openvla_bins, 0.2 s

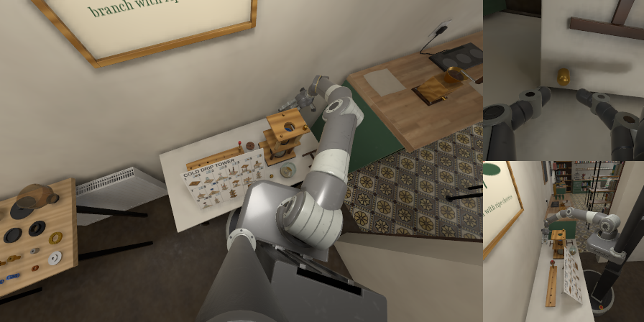R 388 -379 1150, -13 12 98, -89 43 -17, 33, tips 0 -29 176, 30 119 162, 0 28 178, -30 124 157. Base. Head 17 69. Camera 995, 0 -36 -93

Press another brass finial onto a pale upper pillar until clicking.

128 132 137 128 128 128 57 128 128 128 128 128 128 128 128 128 128 128 128 128 128 128 128 128
